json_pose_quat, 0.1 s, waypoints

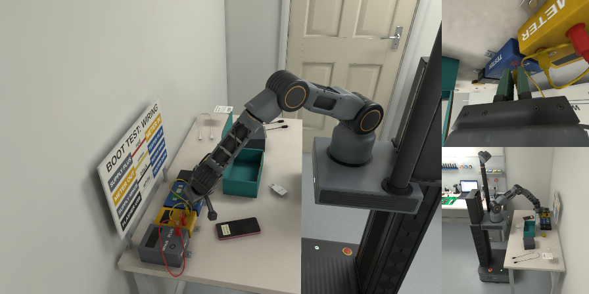R 585 221 897, 38 -33 -86, 66 75 0, 11. Base. Camera 306 1020 1682, 18 -81 -56, -98 -19 -4
{"arm": {"position": [0.585, 0.221, 0.897], "rotation": [0.244, 0.342, 0.903, -0.093], "gripper": 0.011}, "base": [0.000, 0.000, 0.000]}

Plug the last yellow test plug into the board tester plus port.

{"arm": {"position": [0.585, 0.222, 0.891], "rotation": [0.240, 0.341, 0.904, -0.091], "gripper": 0.000}, "base": [0.000, 0.000, -0.001]}
